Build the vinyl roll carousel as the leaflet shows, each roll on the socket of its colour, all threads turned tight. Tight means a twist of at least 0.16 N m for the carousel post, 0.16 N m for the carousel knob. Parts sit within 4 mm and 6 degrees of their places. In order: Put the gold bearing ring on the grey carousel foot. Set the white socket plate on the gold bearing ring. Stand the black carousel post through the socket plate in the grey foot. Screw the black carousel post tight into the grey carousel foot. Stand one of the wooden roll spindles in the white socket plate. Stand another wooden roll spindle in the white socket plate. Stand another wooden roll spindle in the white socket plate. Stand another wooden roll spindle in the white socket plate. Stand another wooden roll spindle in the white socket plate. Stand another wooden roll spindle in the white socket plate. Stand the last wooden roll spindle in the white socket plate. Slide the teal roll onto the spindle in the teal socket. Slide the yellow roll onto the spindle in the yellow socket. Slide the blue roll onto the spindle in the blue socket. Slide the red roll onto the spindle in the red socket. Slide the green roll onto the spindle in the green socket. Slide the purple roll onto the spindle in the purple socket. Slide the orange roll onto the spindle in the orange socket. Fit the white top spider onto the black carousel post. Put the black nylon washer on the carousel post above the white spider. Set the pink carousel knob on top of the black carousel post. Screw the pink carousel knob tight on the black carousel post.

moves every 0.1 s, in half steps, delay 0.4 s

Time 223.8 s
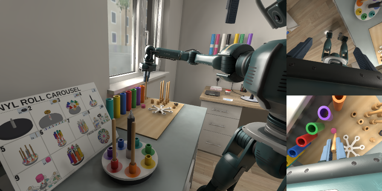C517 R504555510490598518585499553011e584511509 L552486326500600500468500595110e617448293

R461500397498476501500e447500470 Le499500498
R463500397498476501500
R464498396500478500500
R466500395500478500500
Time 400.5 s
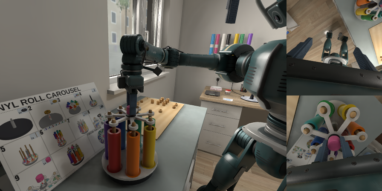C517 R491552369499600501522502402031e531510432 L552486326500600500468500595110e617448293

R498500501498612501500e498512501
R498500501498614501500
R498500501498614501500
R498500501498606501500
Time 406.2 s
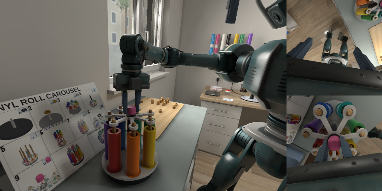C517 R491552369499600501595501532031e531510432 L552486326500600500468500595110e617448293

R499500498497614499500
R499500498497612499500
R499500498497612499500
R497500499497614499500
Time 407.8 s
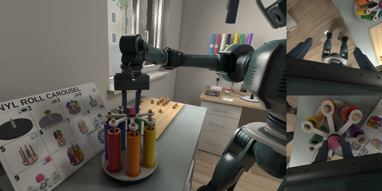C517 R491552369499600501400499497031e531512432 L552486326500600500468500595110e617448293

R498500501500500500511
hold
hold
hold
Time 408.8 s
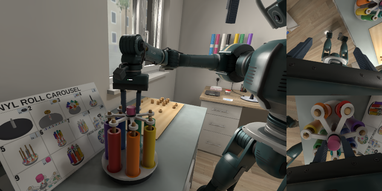C517 R491552369499600501400499508040e531512432 L552486326500600500468500595110e617448293

R500500500500406500500
R500500500500396500500
R500500500498396501500
R500500500498396501500
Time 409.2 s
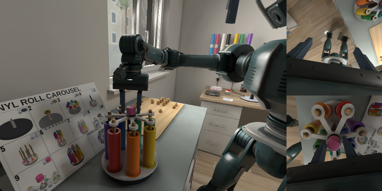C517 R491552369499600501400499495042e531512432 L552486326500600500468500595110e617448293

R500500500501396502500
R500500500501396502500
R500500500500394500500
R500500500500396500500
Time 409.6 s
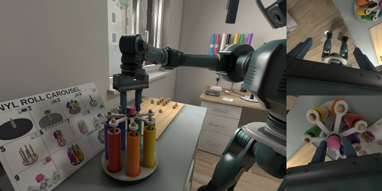C517 R491552369500600501424500435042e531511432 L552486326500600500468500595110e617448293

R500500500500396500500
R500498500498396501500
R500498500498396501500
R500500500501396502500
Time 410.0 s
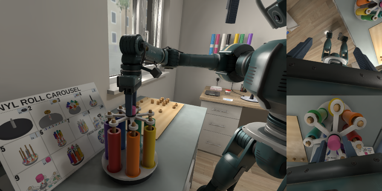C517 R491552369500600501501501400042e531510432 L552486326500600500468500595110e617448293

R500500500501396502500
R499500498500396500500
R500500500500396500500
R500500500500396500500
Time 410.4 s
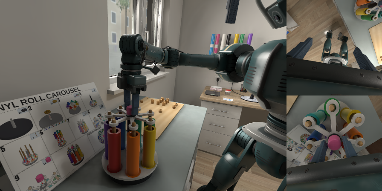C517 R491552369499600500563501422042e531510432 L552486326500600500468500595110e617448293

R500500500500396500500
R500500500500396500500
R500500500500396500500
R500500500500396500500
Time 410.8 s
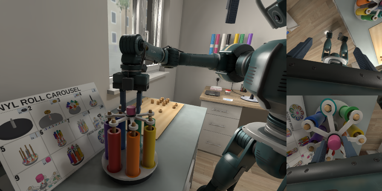C517 R491552369499600501599501489042e531510432 L552486326500600500468500595110e617448293

R500500500498396501500
R500500500498394501500
R501500502501396502500
R500500500501396502500
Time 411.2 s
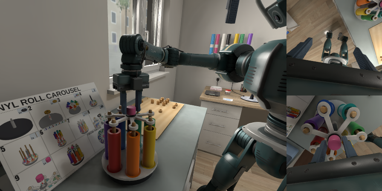C517 R491552369499600501579500561042e531509432 L552486326500600500468500595110e617448293

R500500500500420500500
R500500500500460500500
hold
hold
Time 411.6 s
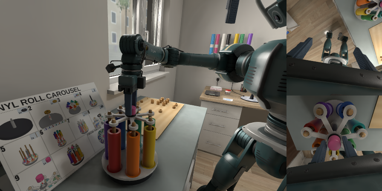C517 R491552369499600500514500599042e531509432 L552486326500600500468500595110e617448293

R500500500500500500478
hold
hold
hold
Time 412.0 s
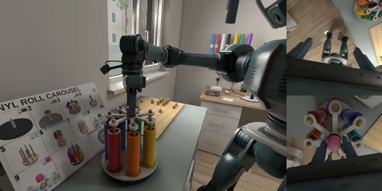C517 R491552369499600501477499597042e531509432 L552486326500600500468500595110e617448293

R500500500500526500500
R500500500500570500500
R500500500499602498500
R500500500499612498500
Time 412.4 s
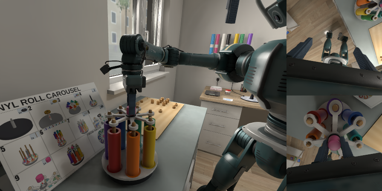C517 R491552369499600501477499597031e531509432 L552486326500600500468500595110e617448293

R500500500500612500500
R500500500500614500500
R500500500499614498500
R500500500499612498500
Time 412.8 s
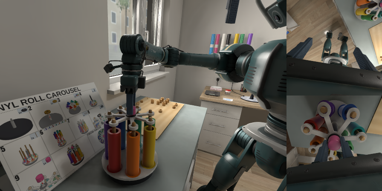C517 R491552369499600501520500598031e531509432 L552486326500600500468500595110e617448293

R500500500500614500500
R500500500499614498500
R499500498499614498500
R499500498500612500500
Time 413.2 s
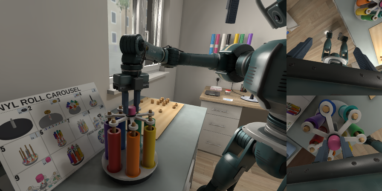C517 R491552369499600501586500551031e531509432 L552486326500600500468500595110e617448293

R499500498499612498500
R500500500497612499500
R500500500498614501500
R499500498499614498500
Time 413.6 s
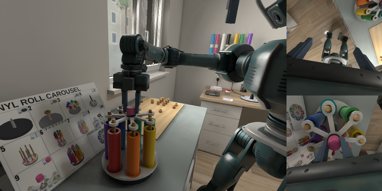C517 R491552369499600501592501460031e531510432 L552486326500600500468500595110e617448293

R499500498499612498500
R499500498498612501500
R498500501498612501500
R498500501497614499500e498512501
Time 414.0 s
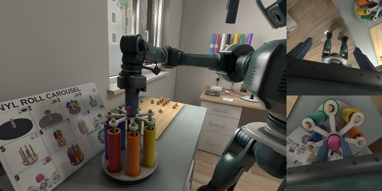C517 R491552369499600501532501405031e531510432 L552486326500600500468500595110e617448293

R498500501500614500500
R498500501500614500500
R498500501498614501500
R498500501500614500500
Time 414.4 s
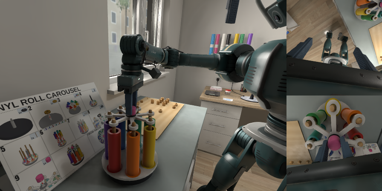C517 R491552369499600501461501408031e531510432 L552486326500600500468500595110e617448293

R498500501500588500500
R500498500500544500500
hold
R500498500500502500500
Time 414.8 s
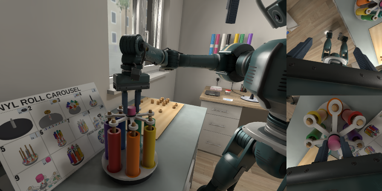C517 R491552369499600501403499477031e531512431 L552486326500600500468500595110e617447293

hold
hold
hold
hold
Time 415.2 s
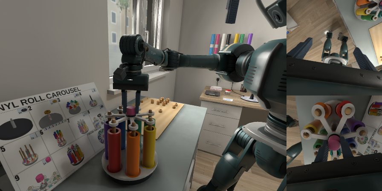C517 R491552369499600501400499507031e531513431 L552486326500600500468500595110e617447293

hold
hold
R500496500500500500511
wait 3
R500502500500474500500
R500502500500430500500
R501500502498400501500
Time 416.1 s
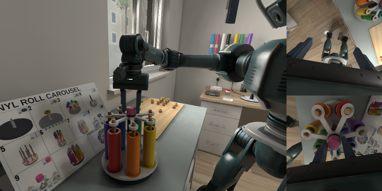C517 R491552369499600501400499507041e531512431 L552486326500600500468500595110e617447293

R500500500498388501500
R500500500501386502500
R500500500501388502500
R500500500500388500500
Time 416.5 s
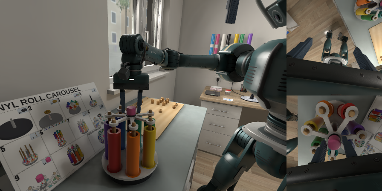C517 R491552369499600501401499484042e531512431 L552486326500600500468500595110e617447293

R500500500500388500500
R502500499500386500500
R500500500501386502500
R500500500501386502500
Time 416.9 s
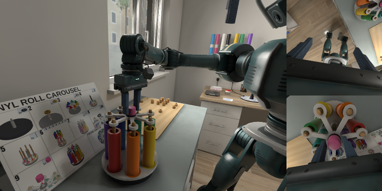C517 R491552369499600501445500416042e531511432 L552486326500600500468500595110e617447293

R500500500500388500500
R500500500500388500500
R500500500498386501500
R500500500498386501500
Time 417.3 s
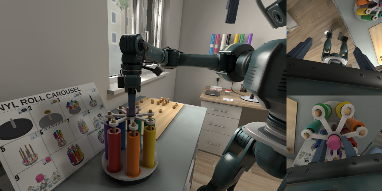C517 R491552369499600501525501403042e531511432 L552486326500600500468500595110e617447293

R500500500500388500500
R500500500501386502500
R500500500501386502500
R500498500500388500500
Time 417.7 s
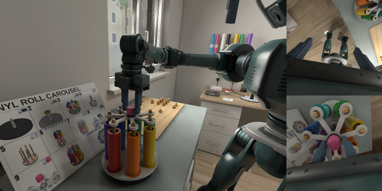C517 R491552369499600500593501463042e531510432 L552486326500600500468500595110e617447293

R500498500500388500500
R500500500500386500500
R500500500500386500500
R500500500500388500500
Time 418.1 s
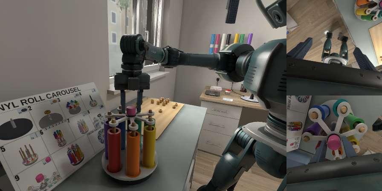C517 R491552369499600501594501535042e531510433 L552486326500600500468500595110e617447293

R500500500501388502500
R500500500501412502500
R500500500500456500500
hold
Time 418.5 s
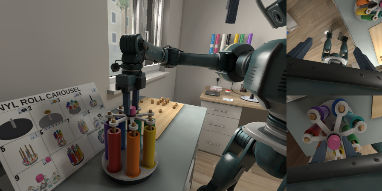C517 R491552369499600500537500593042e531509432 L552486326500600500468500595110e617447293

hold
R500502500500500500478
hold
R500500500
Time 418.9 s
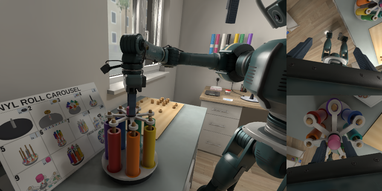C517 R491552369499600501478499597042e531509432 L552486326500600500468500595110e617447293

hold
R500500500500524500500
R500500500500568500500
R500500500500600500500
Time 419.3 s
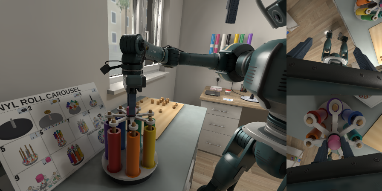C517 R491552369499600501477499597032e531509432 L552486326500600500468500595110e617447293

R500500500500610500500
R500500500499610498500
R500500500499612498500
R500500500499610498500
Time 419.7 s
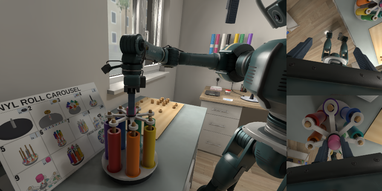C517 R491552369499600501499499600031e531509432 L552486326500600500468500595110e617447293

R500500500500608500500
R500498500499610498500
R500498500499612498500
R500498500499610498500
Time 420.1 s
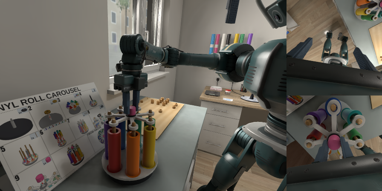C517 R491552369499600500573500569031e531509432 L552486326500600500468500595110e617447293

R500498500499610498500
R500498500499612498500
R500498500499610498500
R500498500499610498500
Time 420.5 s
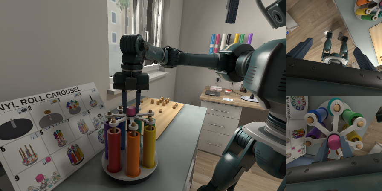C517 R491552369499600501600501494031e531510432 L552486326500600500468500595110e617447293

R500498500499612498500
R500498500499610498500
R500498500497610499500
R500498500497612499500
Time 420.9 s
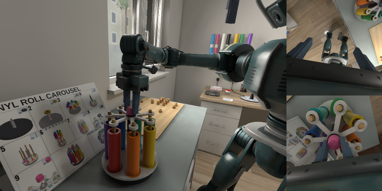C517 R491552369499600501565502424031e531510432 L552486326500600500468500595110e617447293

R500498500497612499500
R500498500498610501500
R500498500498610501500
R500498500498610501500
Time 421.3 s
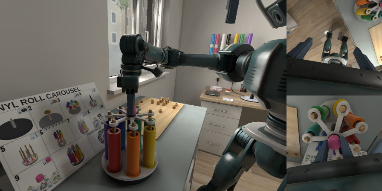C517 R491552369499600501489501401031e531510432 L552486326500600500468500595110e617447293

R500498500500610500500
R500498500500592500500
R500498500500558500500
R500498500500530500500
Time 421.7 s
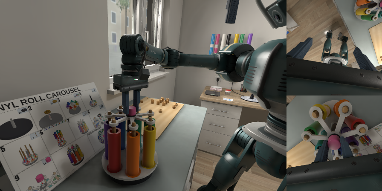C517 R491552369499600501414500449031e531511432 L552486326500600500468500595110e617447293

R500498500500518500500
R500498500500512500500
hold
hold
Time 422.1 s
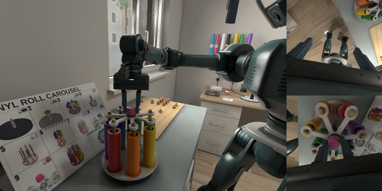C517 R491552369499600501400499499031e531511432 L552486326500600500468500595110e617447293

R500498500500502500511
hold
hold
R500502500500502500500
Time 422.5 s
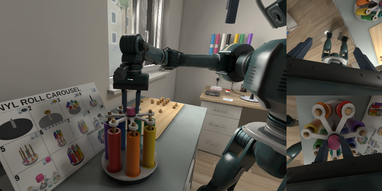C517 R491552369499600501400499506031e531511432 L552486326500600500468500595110e617447293

hold
hold
hold
hold
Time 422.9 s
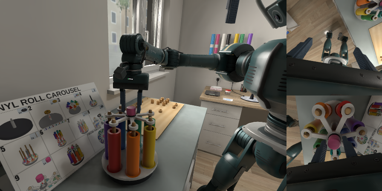C517 R491552369499600501400499507042e531511432 L552486326500600500468500595110e617447293

hold
R500502500
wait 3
R500492500
R500484500
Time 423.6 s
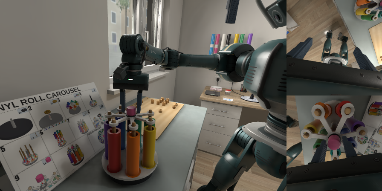C517 R491552369499600501400499507042e531512432 L552486326500600500468500595110e617447293

R500474500
R501470504
R509466518500494500500
R516466539500490500540
R526470561498484501540e503482573
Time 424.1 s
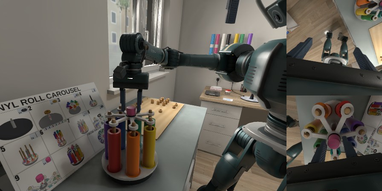C517 R491551369499600501400499507042e531511432 L552486326500600500468500595110e617447293

R532478578500478500540e510474592
R538482588500476500540e516478598
R539486590499476498536e525478599
R539490590501476497500e530484594
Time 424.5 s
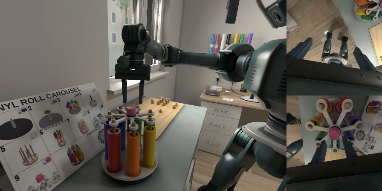C517 R493544373499600501400499504046e531508436 L552486326500600500468500595110e617447293

R538490588502476499500e534492588
R536492581500478500500
R531494569499482498500
R520494550501486497500
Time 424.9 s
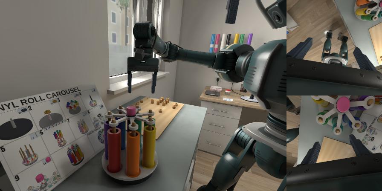C517 R501540394499600500401499485086e536502462 L552486326500600500468500595110e617448293

R514496533502490499500
R508498516
hold
hold
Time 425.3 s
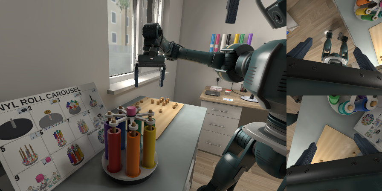C517 R508538408499600500404499471100e541503474 L552486326500600500468500595110e617448293

hold
hold
hold
hold
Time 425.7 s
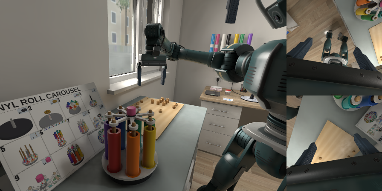C517 R510538413499600501406499467100e544503477 L552486326500600500468500595110e617448293

hold
hold
hold
hold
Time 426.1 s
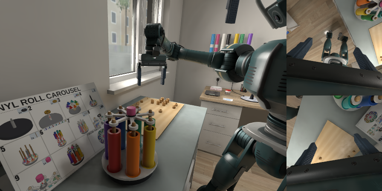C517 R510538413499600501406500467100e544503477 L552486326500600500468500595110e617448293

hold
hold
hold
hold
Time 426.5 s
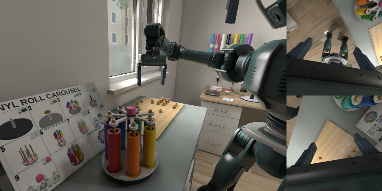C517 R510538413499600501406500467100e544503477 L552486326500600500468500595110e617448293

done
